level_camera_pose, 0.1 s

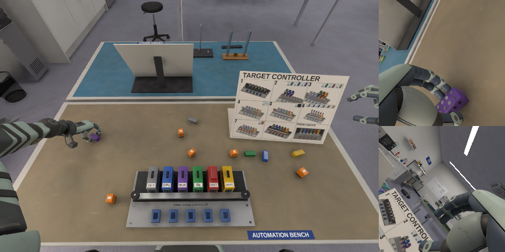R 420 312 294, -22 76 61, -26 -65 72, 37, tips 13 14 105, 20 64 106, 5 64 105, -8 34 55. L -438 652 435, 0 100 1, -47 1 -88, 30, tips 13 -18 105, 20 -60 105, 5 -60 105, -8 -34 56. Base. Head 0 53. Camera 1493, 0 80 61, 100 0 0
R605578323478576561474435572037t500500500i500500500m500500500r500500500 L390663359500600501453501412030t500500500i500500500m500500500r500500500 B500500500 E500500

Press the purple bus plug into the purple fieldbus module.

Rt500501499 L390663359500600501453501412021t500495500i500505500m500505500r500500499
